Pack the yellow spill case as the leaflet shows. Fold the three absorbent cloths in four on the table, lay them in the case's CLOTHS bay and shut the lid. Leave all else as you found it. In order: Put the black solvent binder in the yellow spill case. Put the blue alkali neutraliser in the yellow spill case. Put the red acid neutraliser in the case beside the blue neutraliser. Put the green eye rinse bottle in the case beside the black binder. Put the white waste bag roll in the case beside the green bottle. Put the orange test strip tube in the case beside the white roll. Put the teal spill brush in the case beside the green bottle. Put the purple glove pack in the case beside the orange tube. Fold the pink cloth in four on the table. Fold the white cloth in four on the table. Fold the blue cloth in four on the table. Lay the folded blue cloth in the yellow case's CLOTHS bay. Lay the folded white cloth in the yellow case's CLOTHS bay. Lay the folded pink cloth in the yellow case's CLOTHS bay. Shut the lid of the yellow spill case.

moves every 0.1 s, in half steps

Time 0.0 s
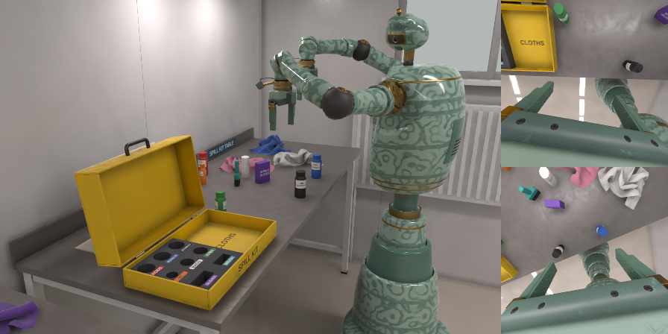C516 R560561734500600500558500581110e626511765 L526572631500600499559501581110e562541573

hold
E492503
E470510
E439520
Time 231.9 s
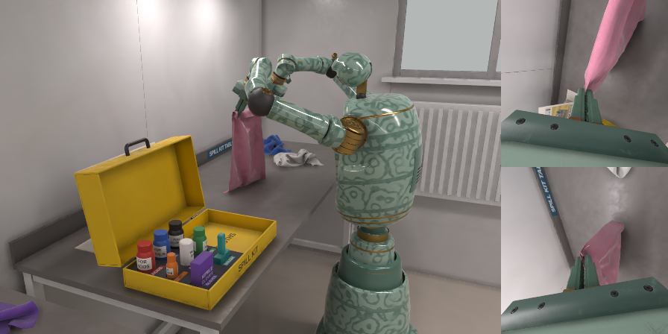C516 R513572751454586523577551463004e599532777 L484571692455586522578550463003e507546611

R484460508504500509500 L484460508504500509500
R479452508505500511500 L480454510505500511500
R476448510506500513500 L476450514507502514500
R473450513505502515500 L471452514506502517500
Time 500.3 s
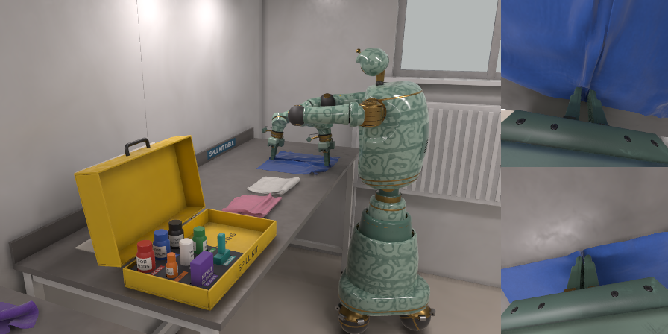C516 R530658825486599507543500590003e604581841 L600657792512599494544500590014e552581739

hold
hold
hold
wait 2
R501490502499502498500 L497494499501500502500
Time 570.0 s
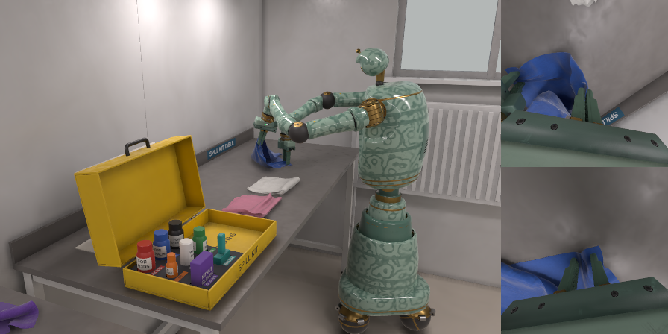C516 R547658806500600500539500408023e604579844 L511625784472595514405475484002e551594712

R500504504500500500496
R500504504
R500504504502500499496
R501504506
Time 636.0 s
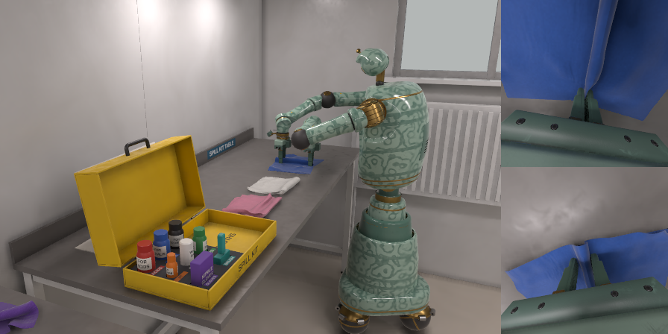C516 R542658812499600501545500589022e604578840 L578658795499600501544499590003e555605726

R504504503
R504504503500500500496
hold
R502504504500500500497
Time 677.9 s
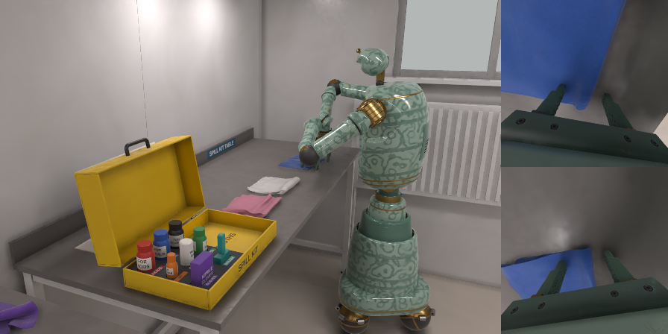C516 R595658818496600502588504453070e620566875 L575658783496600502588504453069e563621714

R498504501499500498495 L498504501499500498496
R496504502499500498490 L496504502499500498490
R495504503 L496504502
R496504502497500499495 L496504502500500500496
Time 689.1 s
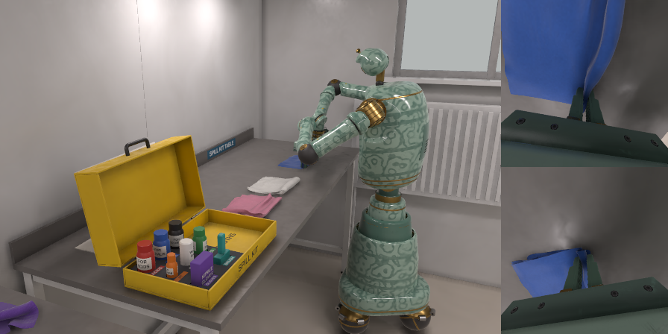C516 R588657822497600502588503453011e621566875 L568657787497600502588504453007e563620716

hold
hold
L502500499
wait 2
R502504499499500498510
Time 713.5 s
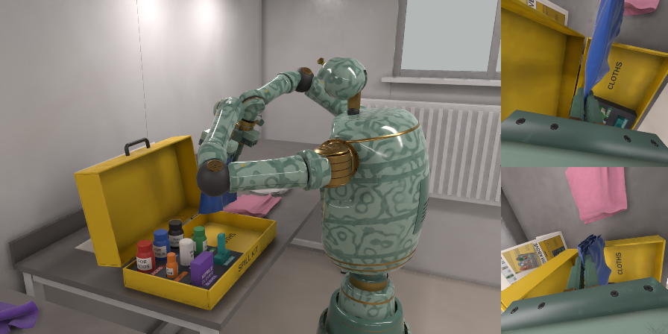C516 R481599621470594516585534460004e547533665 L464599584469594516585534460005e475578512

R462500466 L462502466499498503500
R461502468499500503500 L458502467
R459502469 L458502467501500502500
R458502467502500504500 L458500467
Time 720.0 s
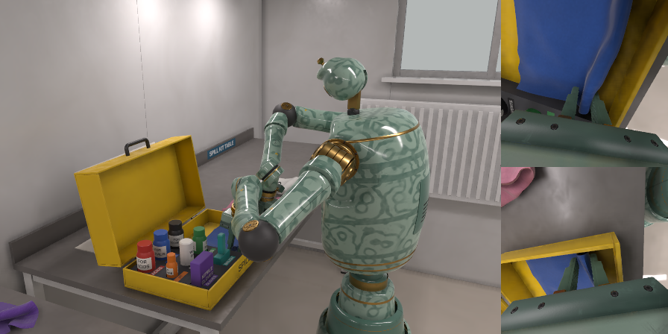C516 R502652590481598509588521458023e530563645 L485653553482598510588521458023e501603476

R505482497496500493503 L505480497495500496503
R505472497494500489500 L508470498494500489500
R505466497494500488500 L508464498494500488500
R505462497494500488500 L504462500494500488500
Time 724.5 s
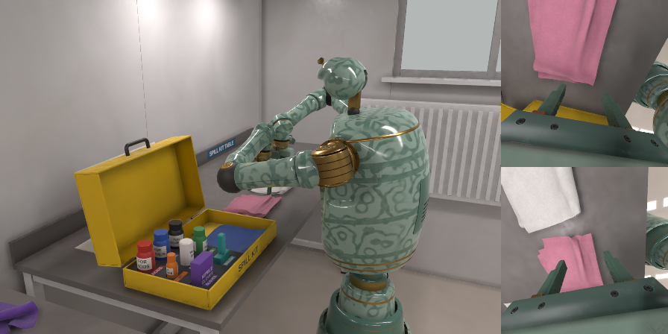C516 R525633671493600503590508457069e583553708 L507633632493600503590508457069e483595565

R505504513 L506502512501500502500
hold
hold
hold
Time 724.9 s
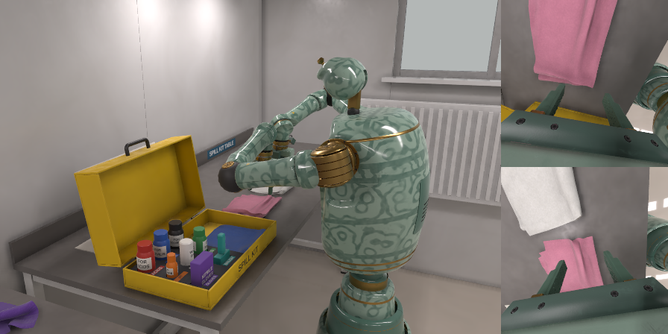C516 R525633671493600504590508457069e584554709 L507633633493600503590508458071e484596566

R502498499 L500500500
hold
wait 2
B500498500
B500492500
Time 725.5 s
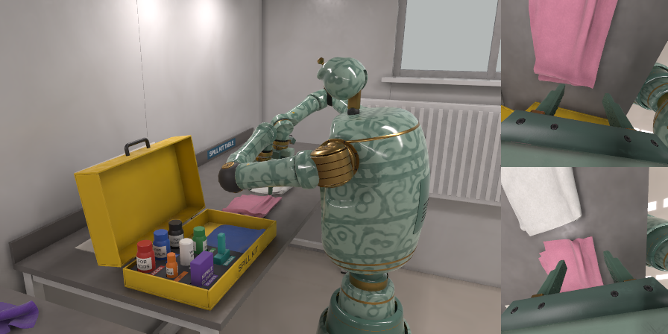C516 R525633672493600504590508457069e585553709 L507633634493600504590508458071e484596567

B500483501
B500473502
L504498503500500500500 B500465502
B500458502
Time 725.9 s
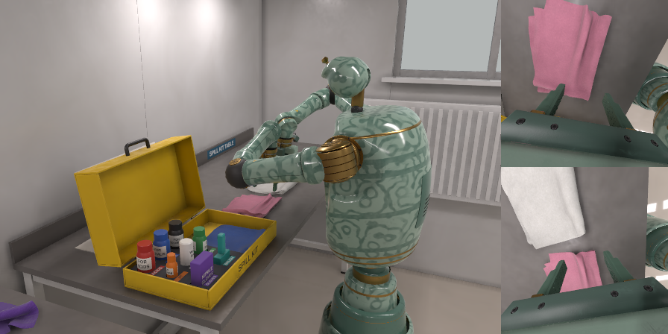C516 R531633683493600504590508458069e589553719 L513633645493600504590508458071e489596576

B500453502
L501500502 B500448503
B500447502
B500446502
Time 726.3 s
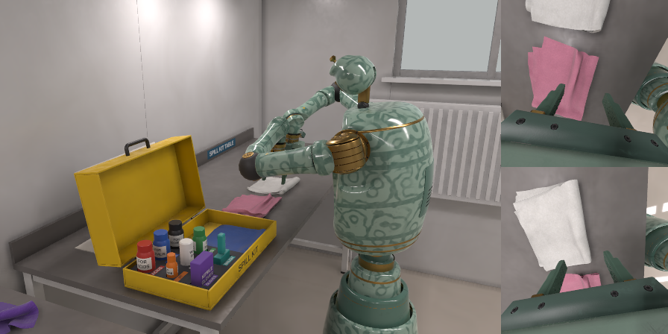C516 R540633703493600504590508458069e598553738 L523633664493600504591508459071e499596594

B500447503
B500451503
B500455502
B500462501
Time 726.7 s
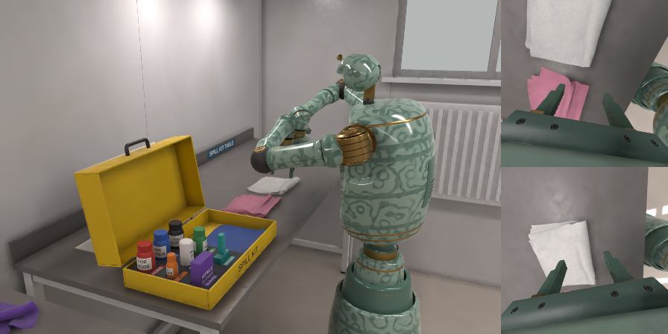C516 R549633720493600504591508459069e607554757 L532633682493600503591508459071e509596612

B500469502
B500478501
B500488500
hold
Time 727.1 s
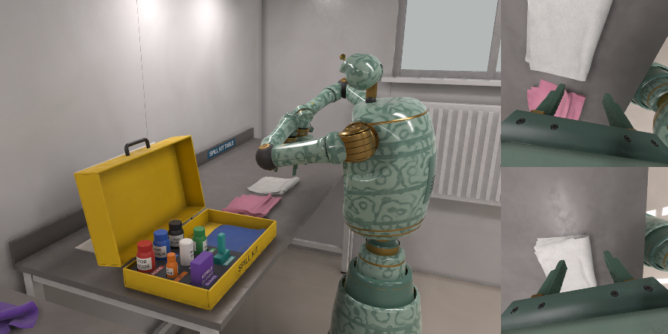C516 R552633728493600503591508459069e611554766 L535633689493600503591508459071e513596621

hold
hold
hold
hold
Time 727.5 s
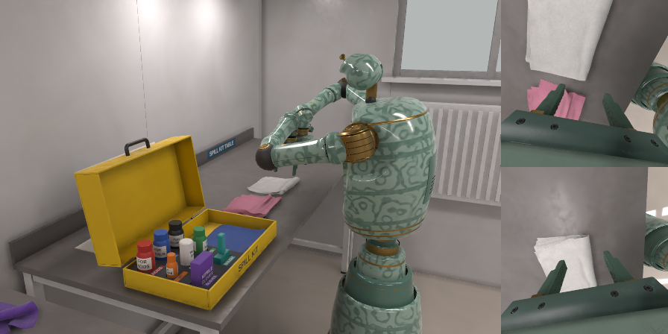C516 R552633727493600504591508459069e611553766 L535633689493600503591508459071e514596621

hold
hold
R502508499 L500506500
R502516499500502500500 L501516502500502500497
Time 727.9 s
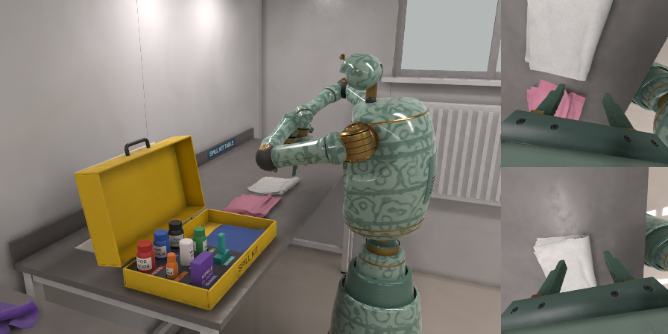C516 R552634727493600504591508459069e611554766 L535634689493600503591508459071e514596621

R502524499 L502526504
R502530499500502500497 L500530504501502502500
R504536498500502500497 L503534505501504502500
R504536498501502502500 L503536505
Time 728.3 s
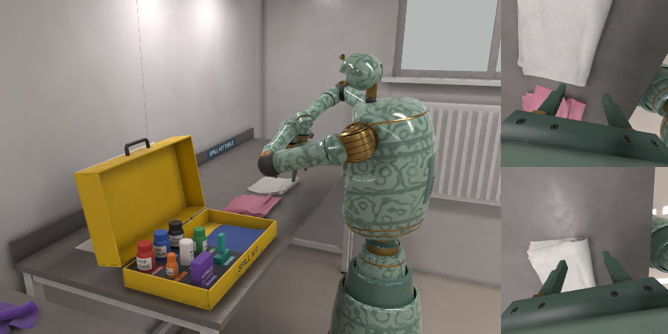C516 R553641727493600504590508457066e609557766 L535641690492600504590509457068e516602621

R504536498501504502500 L500538504500504500500
R504536498 L500538504e517538498
R502536499498502501500 L502536504e517538498
R502536499 L501536502e516532497
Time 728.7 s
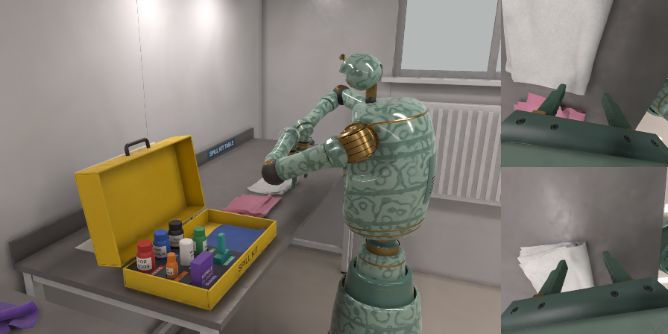C516 R553650727492600504589508456066e607562767 L535649691493600504589508456068e519609621

R500532500 L500532500501502502500e513526496
R502526499 L502526499
R502520499 L502520499500500500500
R500514500 L500514500
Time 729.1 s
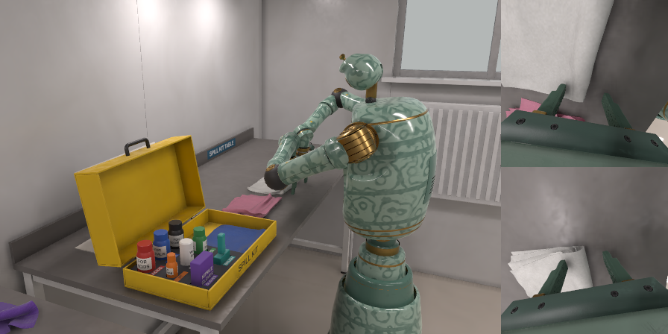C516 R553655727492600504589508456066e605565767 L535655691492600504589509455068e521614620

R500506500
hold
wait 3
R500500500 L502500499
R500502500 L502502499
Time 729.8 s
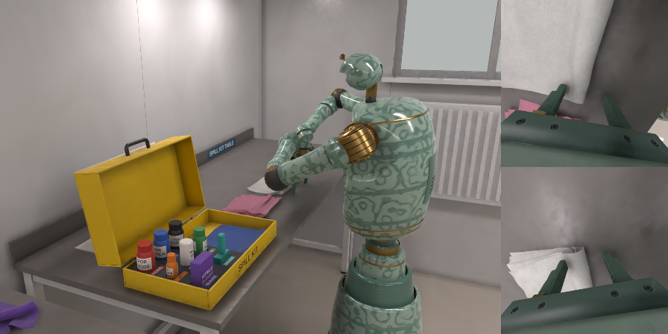C516 R553656727492600504589508456066e605566767 L535655691492600504589509456068e522615620

R499504498 L500504500
R499504498 L500506500
R500504500
R502504499 L500504500
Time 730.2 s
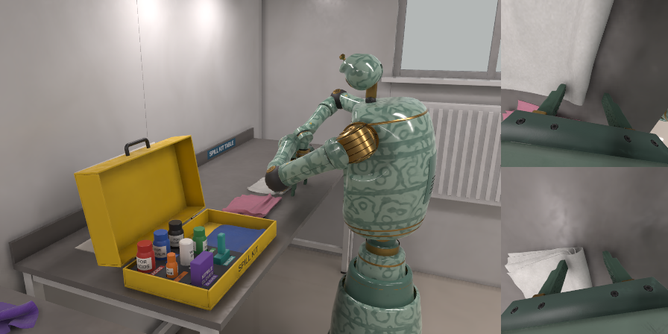C516 R553657727492600504589508456066e605566767 L535657691492600504589509456068e522615620

R502504499 L500504500
R500504500 L499506498
R500504500 L501506497
R500504500
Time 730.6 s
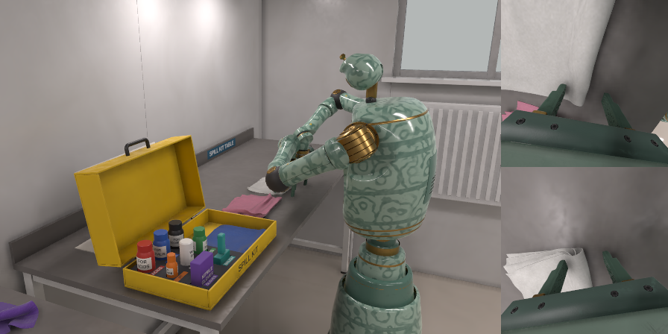C516 R553658727492600504589509456066e604567766 L535657691492600504589509456067e522616620

hold
R500506500
hold
hold
R498504501501500502495 L498506501500500500494
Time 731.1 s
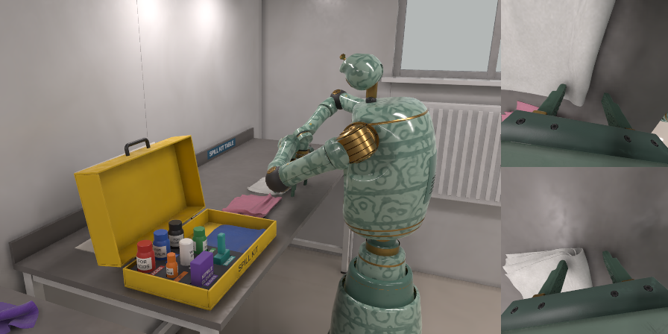C516 R553658727493600503589508456066e604567766 L535657691493600504589508455066e522616620

R496504502501500502489 L496506500501500502488
R493506504 L492504502
R493504504501500502495 L492504502499500503495
R491504504 L491504504
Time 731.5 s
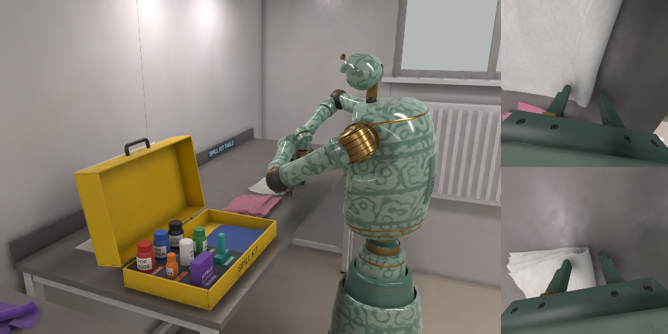C516 R552658727493600504589508456051e604567766 L534657691493600504589508455051e522616620

R491504504501500502495 L493504504501500502494
R491506504 L491504504
R491504504501500502494 L491504504501500502494
R491504504 L489504505
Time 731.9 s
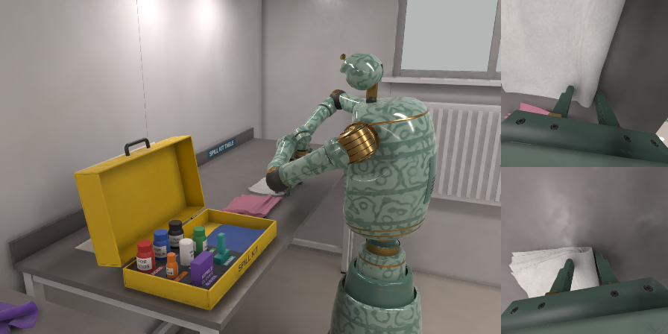C516 R551658728492600505589509456040e603567766 L533657692493600504589508455040e522616620

R493504504501500502494 L491504504502498504494
R493504504 L491504504
R495504504500502500495 L493504504502498504495
R495506504 L491504504
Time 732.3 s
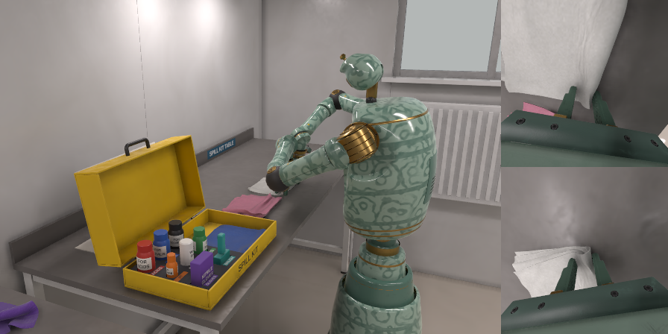C516 R549658728491599505589510456030e603567766 L532657693491600505589510455031e523616620

R495506504500500500495 L491504504501500502494
R495504504501500502500 L489504505
R495506504501500502495 L493504504502500504494
R495506503 L493504504
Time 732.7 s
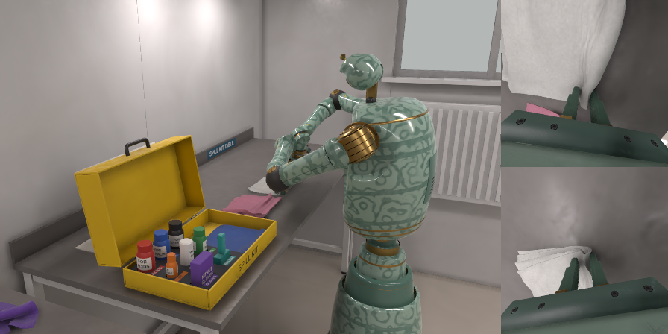C516 R548658729489599506589512456021e603567766 L531657693490599506589511455020e523616620

R495506503498500501493 L493504504501498502494
R495506504 L491506504501498502500
R495508504501500502492 L493506504501500502492
R494508505501500502492 L493506504502500504492
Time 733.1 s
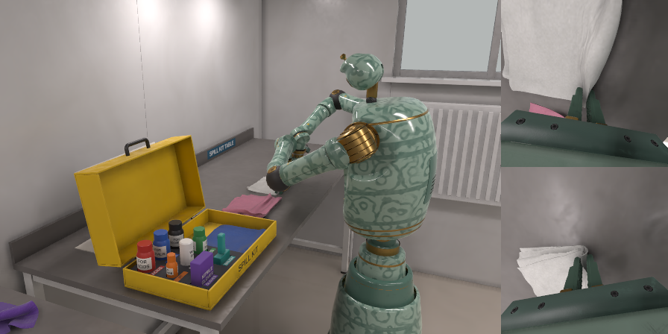C516 R547657729488599506589514456010e603567766 L529657694488599506589513456009e523616621

R492512506500500500495 L490508503501500502495
R494510505500500500495 L494508501500500500495
hold
hold
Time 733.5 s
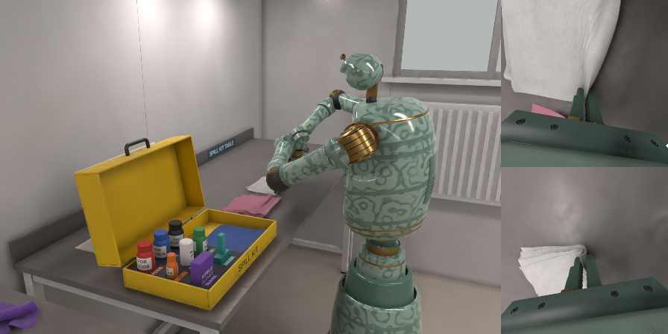C516 R546657730487599506589515456008e602567766 L528657695488599507588514456005e523616621

hold
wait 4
R502508504 L497502499
R500504504 L496496500498500501500
R500498504 L494490501
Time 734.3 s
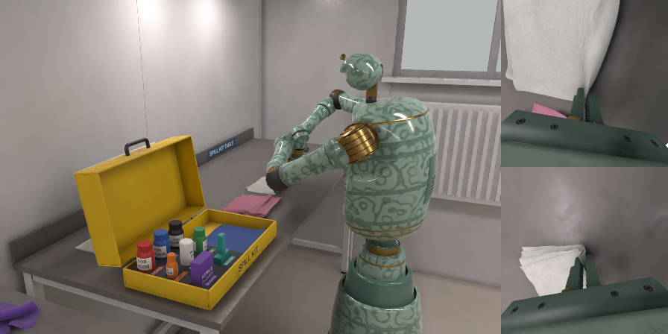C516 R546656730487599506589515456006e603567766 L528657695487599507588515456005e523616621

R500492504 L496484500
R499486503 L496480500
R497482504500502500500 L496476500
R497478504 L496476500498500501500
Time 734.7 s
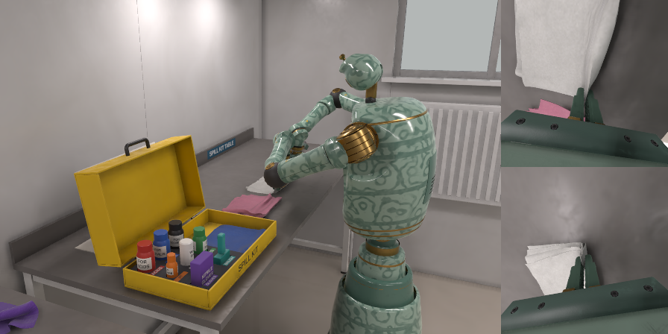C516 R545653731487599506588514456005e603565766 L527652695487599507588514456005e521613621

R498478501502502499490 L496478502
R496480502 L496480502
R496484502 L496482500501500502500
R498488501 L497488499
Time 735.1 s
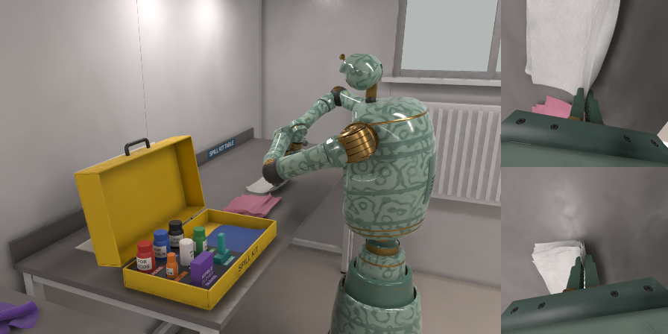C516 R544649731488599507588514455004e604563766 L526648695486599506588515456005e520609622

R500492500501500502500 L500492500
R500494500
L500498500
hold
hold
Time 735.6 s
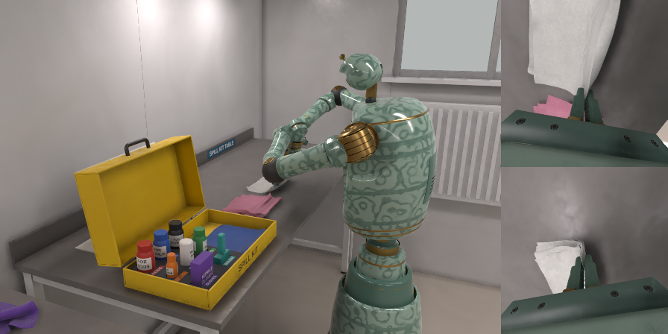C516 R544648731487599507588515455004e604562766 L526648695486599506588515456005e519608622

R496488502 L496486502e500498504
R493472504501500502500 L493472504501500502500
R488458503502500504500 L489460505502500504500
R485448505503500505500 L487450506503500505500
